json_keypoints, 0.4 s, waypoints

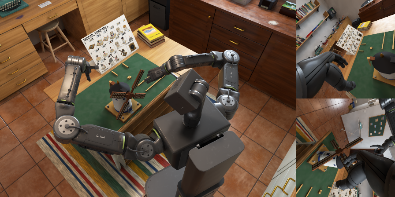R 463 -28 314, 62 4 -79, -8 100 -1, 51, tips 12 7 105, 19 71 105, 5 71 106, -8 34 56, -18 33 50. L 561 290 411, 0 -1 -100, -97 26 0, 49, tips 13 -8 104, 20 -71 105, 5 -70 105, -8 -33 55, -18 -33 50. Base. Camera -288 336 1226, 55 -25 -80, -45 -89 -3
{"right": {"points": [389.2, -33.4, 408.3, 466.1, -63.2, 314.2, 460.1, 7.2, 313.6], "thumb": [12.1, 7.3, 104.7], "index": [19.4, 70.5, 105.5], "middle": [5.3, 70.7, 105.7], "ring": [-8.0, 34.0, 55.6], "little": [-17.6, 32.9, 49.8]}, "left": {"points": [560.9, 290.7, 530.9, 527.7, 298.8, 410.8, 594.6, 281.0, 411.0], "thumb": [13.1, -8.5, 104.0], "index": [19.6, -70.6, 105.3], "middle": [5.3, -70.1, 104.8], "ring": [-7.9, -33.5, 55.3], "little": [-18.3, -33.0, 49.7]}, "base": [0.0, 0.0, 0.000]}

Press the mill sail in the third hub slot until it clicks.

{"right": {"points": [451.1, -117.0, 392.1, 478.8, -157.1, 277.0, 498.3, -89.6, 279.6], "thumb": [12.2, 7.4, 104.7], "index": [20.2, 70.7, 105.7], "middle": [5.3, 70.6, 105.7], "ring": [-8.1, 34.0, 55.0], "little": [-17.3, 32.9, 49.6]}, "left": {"points": [560.6, 290.8, 531.0, 526.9, 299.2, 411.0, 594.1, 281.1, 411.0], "thumb": [13.2, -8.3, 104.0], "middle": [5.3, -70.3, 104.8], "ring": [-7.9, -33.5, 55.4], "little": [-18.2, -33.0, 49.8]}}
